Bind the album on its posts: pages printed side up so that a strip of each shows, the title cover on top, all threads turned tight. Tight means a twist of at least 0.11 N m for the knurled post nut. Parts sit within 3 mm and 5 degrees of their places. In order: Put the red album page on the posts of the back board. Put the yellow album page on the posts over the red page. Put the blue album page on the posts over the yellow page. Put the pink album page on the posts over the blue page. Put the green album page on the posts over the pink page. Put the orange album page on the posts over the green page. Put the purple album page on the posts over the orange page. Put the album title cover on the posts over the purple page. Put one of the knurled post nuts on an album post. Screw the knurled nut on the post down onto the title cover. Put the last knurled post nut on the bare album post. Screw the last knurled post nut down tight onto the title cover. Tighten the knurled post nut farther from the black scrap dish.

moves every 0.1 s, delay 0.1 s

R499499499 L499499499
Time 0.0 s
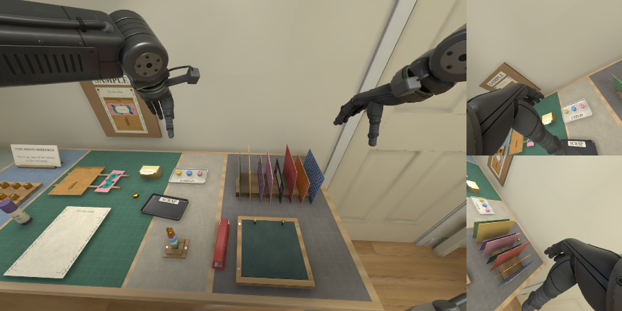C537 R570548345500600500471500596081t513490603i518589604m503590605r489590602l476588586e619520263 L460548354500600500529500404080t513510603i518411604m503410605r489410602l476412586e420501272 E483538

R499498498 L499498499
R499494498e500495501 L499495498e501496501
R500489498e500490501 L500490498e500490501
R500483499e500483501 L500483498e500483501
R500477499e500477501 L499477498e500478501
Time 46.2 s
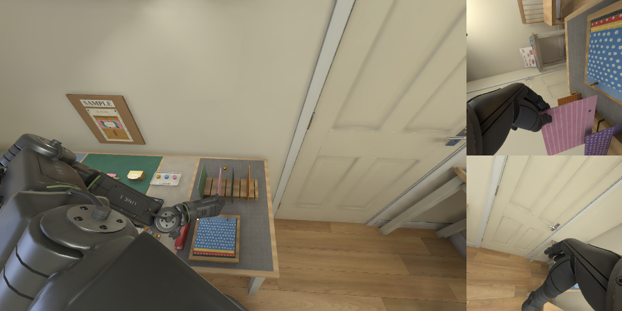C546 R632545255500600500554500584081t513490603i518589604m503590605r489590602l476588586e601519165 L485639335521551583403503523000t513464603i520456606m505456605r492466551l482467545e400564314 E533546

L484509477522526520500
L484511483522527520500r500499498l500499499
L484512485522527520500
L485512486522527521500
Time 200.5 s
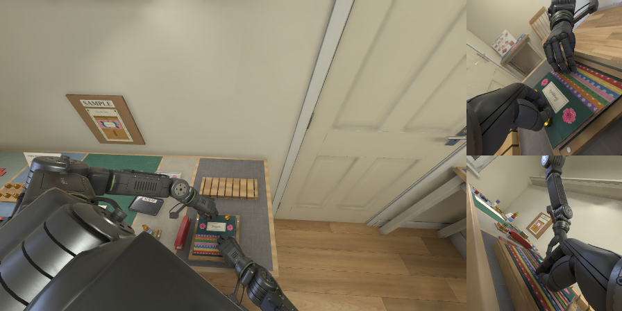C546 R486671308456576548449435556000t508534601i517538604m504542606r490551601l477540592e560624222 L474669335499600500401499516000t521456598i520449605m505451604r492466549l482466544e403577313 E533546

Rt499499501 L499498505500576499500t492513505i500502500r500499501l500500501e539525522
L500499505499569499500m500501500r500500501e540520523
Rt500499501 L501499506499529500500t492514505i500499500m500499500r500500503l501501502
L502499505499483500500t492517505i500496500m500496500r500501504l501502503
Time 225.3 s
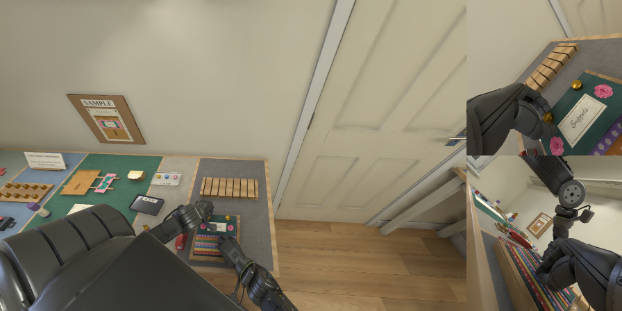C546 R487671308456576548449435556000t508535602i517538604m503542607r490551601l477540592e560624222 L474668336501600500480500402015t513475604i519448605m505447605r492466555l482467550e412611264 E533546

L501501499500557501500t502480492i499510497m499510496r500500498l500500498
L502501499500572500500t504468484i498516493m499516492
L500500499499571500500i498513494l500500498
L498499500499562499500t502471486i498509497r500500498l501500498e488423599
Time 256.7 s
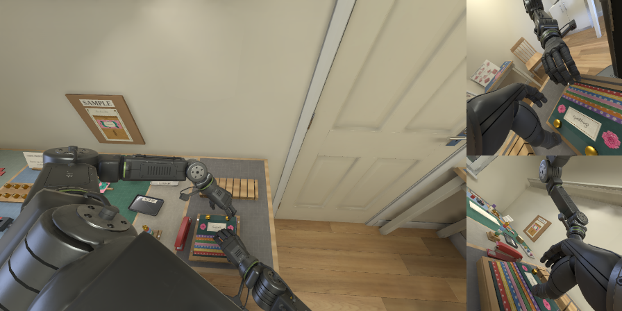C546 R490655305457576548449436557040t509513605i518565605m503565606r490566602l476567592e574621221 L488649331500600501411500545059t513496604i520425605m505425605r491466555l482468550e407573318 E533546

R513453484 L468463482l501500500
R512457485 L478473487
R511463487t501500500
R507474491 L495493496
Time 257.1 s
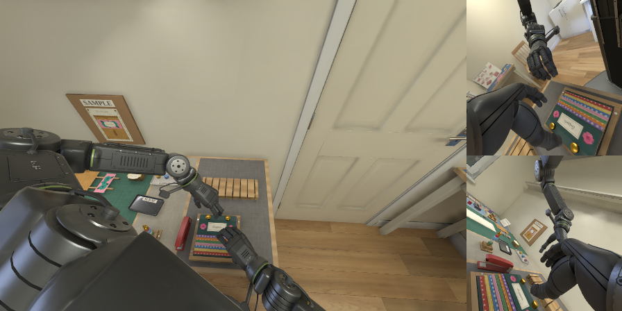C546 R494641300457577548449436557041t511513605i518566605m503566606r490566602l477568592e584616221 L478637326500600500411500545060t513497604i520424605m505424605r491466555l482467550e399558314 E533546

R504485494t502500500
hold
hold
hold
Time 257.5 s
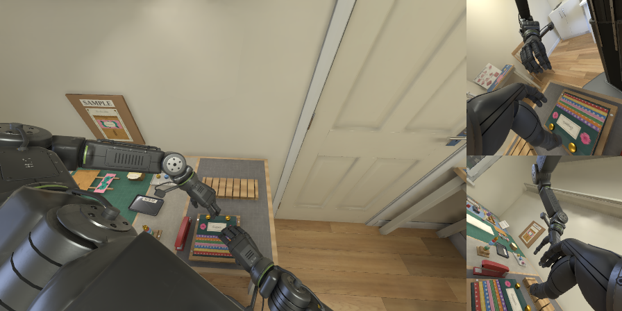C546 R496634298457576548449436557041t512513605i518566605m503566606r490566602l477568592e588614221 L476636325500600500411500545060t513497604i520424605m505424605r491466555l482467550e398555313 E533546

hold
hold
hold
hold
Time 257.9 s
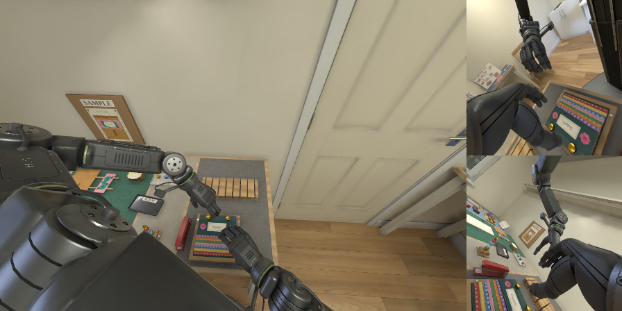C546 R496634298457576548449435557041t513513605i518566605m503566606r490566602l477568592e588614221 L476636325500600500411500545060t513497604i520424605m505424605r491466555l482467550e398555313 E533546

hold
hold
hold
hold
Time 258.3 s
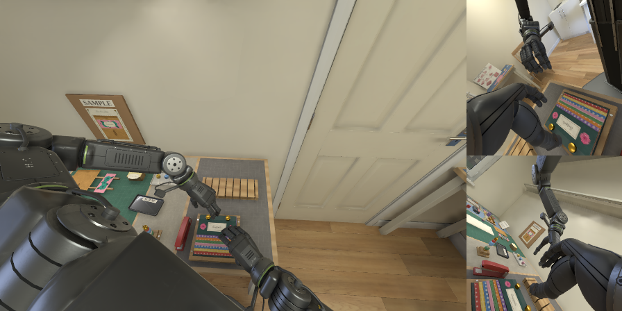C546 R496634298457576548449435557041t513513605i518566605m503566606r490566602l477568592e588614221 L476636325500600500411500545060t513497604i520424605m505424605r491466555l482467550e398555313 E533546

done
